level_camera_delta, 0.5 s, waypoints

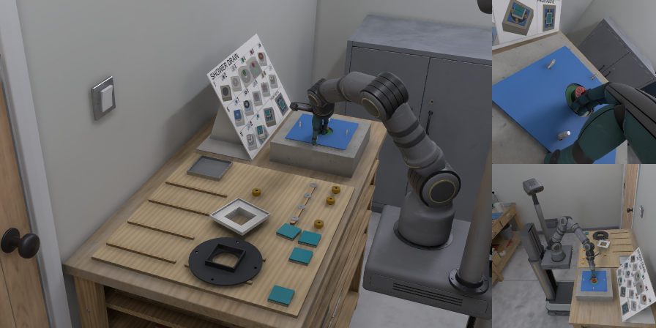R 236 863 1662, -6 100 0, 35 2 93, 66, tips 13 0 104, 18 78 105, 4 78 105. Base. Camera 947, 1 50 86, 100 -2 0

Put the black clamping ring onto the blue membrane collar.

R499450499500500500501t500501500i500499500m500501500 B500500500
